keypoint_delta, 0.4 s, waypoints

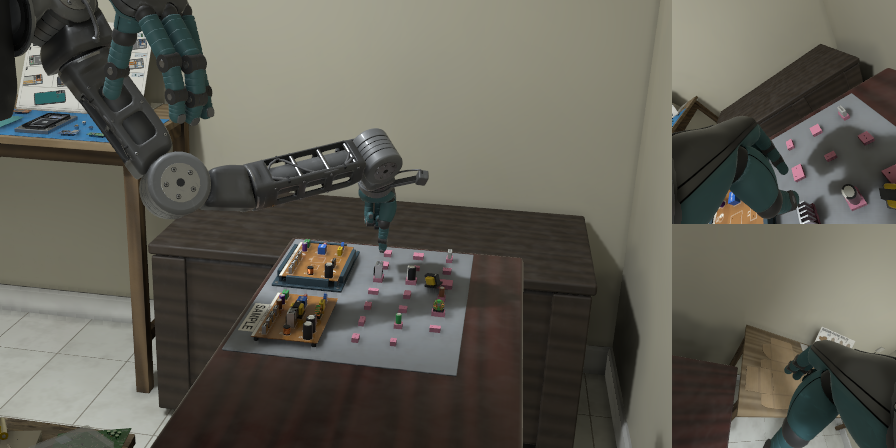R -159 175 814, 0 100 0, 78 0 -62, 96, tips 15 -12 123, 21 106 124, 4 106 125, -13 107 122. L 103 618 1624, 1 100 0, -8 0 -100, 13, tips 15 -27 124, 15 -66 126, 6 -44 74, -10 -40 66. Base. Camera 682, 1 34 94, 100 -2 0

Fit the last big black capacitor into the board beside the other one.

R500500500t500500500 L536502472487500508514500489t500499500i500500500m500501501r500500500 B500500500
